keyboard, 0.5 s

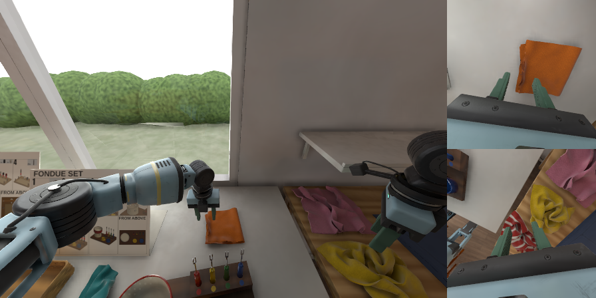R 344 330 198, -1 100 0, 69 1 72, 42. L -67 507 383, 3 100 -1, 100 -3 1, 48. Base. Head 0 29. Camera 578, 0 48 88, 100 0 0

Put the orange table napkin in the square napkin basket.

L> d43 f2 w2 i1 q3 j3
